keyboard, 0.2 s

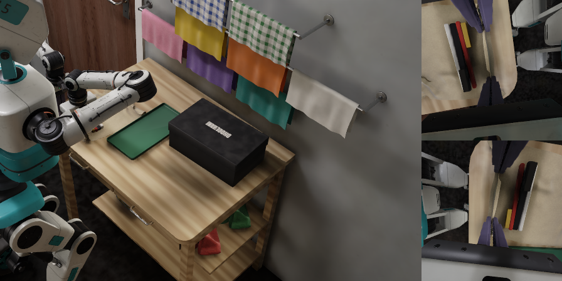R -391 1467 1513, -1 100 0, 74 0 68, 7. L -487 1467 1615, 0 100 0, -73 0 -69, 2. Base. Camera 1480, 5 70 72, 100 -7 0

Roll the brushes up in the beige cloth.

R> r2 s1 q1 l1 x1 L> a1 r2 w1 e1 x2
